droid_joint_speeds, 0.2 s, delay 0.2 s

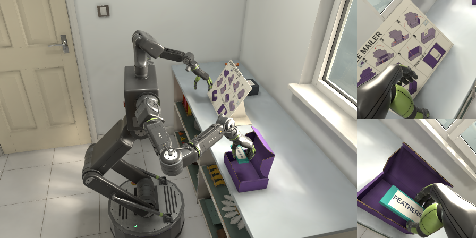R joints 53 77 -45 115 67 -71 31, 466 -361 930, -1 -3 -100, 100 7 -2, 44, tips 15 17 124, 21 76 125, 4 76 125, -12 76 121, -28 72 109. L joints 72 89 -74 121 80 -52 15, 416 346 904, -1 -1 -100, -94 34 1, 74, tips 15 -2 124, 21 -91 125, 4 -91 125, -13 -92 122, -27 -91 108. Torso joints 353. Base. Camera 17 -1440 1905, 11 82 -56, 99 -13 1

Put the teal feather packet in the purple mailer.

[-0.09, -0.38, -0.25, -0.37, -0.39, 0.24, 0.03, 0.69, 0.000, 0.000, 0.000, 0.000, 0.000, 0.000, 0.000, 0.000, 0.000, 0.000, 0.000, 0.000, 0.000, 0.000, 0.000, 0.00, 0.00, 0.00, 0.00, 0.00, -0.01, 0.00, 0.23, 0.000, 0.000, 0.000, 0.000, 0.000, 0.000, 0.000, 0.000, 0.000, 0.000, 0.000, 0.000, 0.000, 0.000, 0.000, -0.002, 0.000, 0.000, 0.00]
